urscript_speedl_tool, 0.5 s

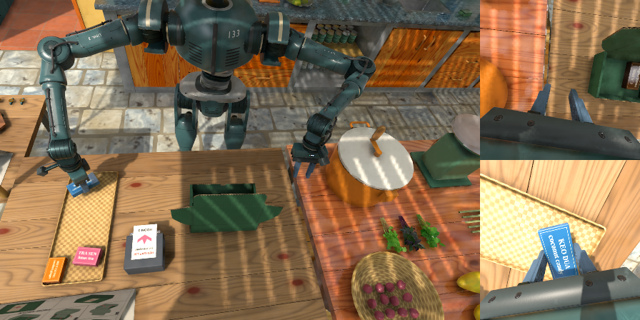R -475 963 521, -3 100 -3, -67 0 75, 49. L 320 813 532, 0 97 -25, -100 0 0, 36. Base. Camera 1023, 10 81 57, 99 -12 0

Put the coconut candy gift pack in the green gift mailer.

speedl(in_tool([-0.123, -0.158, -0.068, 0.02, 0.00, -0.25]), a=5) # right
rq_move(161) # right
speedl(in_tool([0.000, 0.000, 0.000, 0.00, 0.00, 0.00]), a=5) # left
rq_move(171) # left
set_base([0.000, 0.000, 0.000])
